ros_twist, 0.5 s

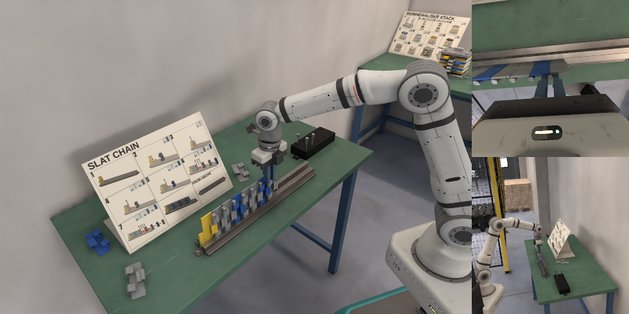R 471 -336 122, 0 0 -100, -90 -43 0, 11. Base. Camera 766 409 782, -20 -79 -58, -96 29 -6

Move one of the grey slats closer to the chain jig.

twist: {linear: {x: 0.000, y: 0.000, z: 0.010}, angular: {x: 0.00, y: 0.00, z: 0.00}}
gripper: {position: 0.023}
cmd_vel: {linear: {x: 0.000, y: 0.000}, angular: {z: 0.000}}
